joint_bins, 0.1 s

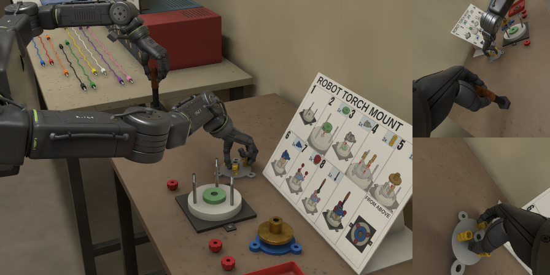R joints 74 -8 -93 48 42 -62 59, 636 92 23, 2 -13 -99, 99 15 0, 43, tips 13 9 105, 20 64 106, 5 63 105, -8 34 56, -18 33 50. L joints 101 87 -97 110 104 -58 -21, 464 360 190, 0 0 -100, -76 65 0, 15, tips 13 -24 104, 18 -53 106, 4 -50 105, -10 -45 102, -23 -46 92. Torso joints 706. Base. Camera 260 -1041 715, 22 86 -46, 97 -25 -2

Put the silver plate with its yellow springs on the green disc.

128 128 128 128 128 128 128 124 128 129 128 128 131 128 128 128 128 128 128 128 128 128 128 128 128 128 128 128 128 128 0 128 128 128 128 128 128 128 128 128 128 128 128 128 128 128 128 128 128 128
